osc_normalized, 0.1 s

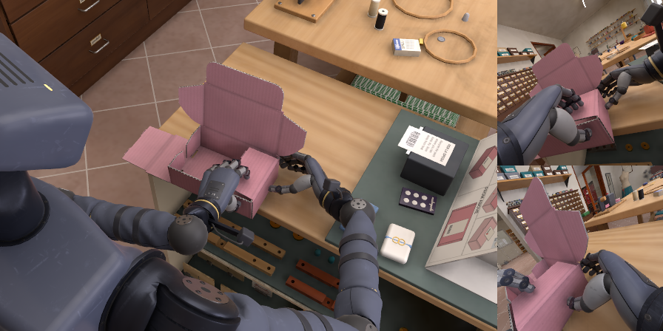R 573 -95 845, -25 87 -42, 93 34 16, 62, tips 15 9 124, 21 87 125, 4 85 125, -13 85 121, -27 87 109. L 471 -57 876, 58 -1 -81, -79 -25 -56, 48, tips 14 -14 124, 21 -78 126, 4 -78 126, -12 -75 121, -28 -80 109. Base. Camera -100 -395 1800, 54 30 -78, 52 -86 3

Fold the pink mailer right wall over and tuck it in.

[-0.004, 0.012, 0.001, 0.000, 0.000, 0.000, -0.26, 0.000, 0.000, 0.000, 0.000, 0.000, 0.000, 0.000, 0.000, 0.000, 0.000, 0.000, 0.000, 0.000, 0.000, 0.000, 0.003, 0.000, -0.002, -0.003, 0.015, -0.001, 0.03, 0.000, 0.000, 0.000, 0.000, 0.000, 0.000, 0.000, 0.000, 0.000, -0.003, -0.007, 0.000, 0.000, 0.000, 0.000, 0.000, 0.000, 0.000]
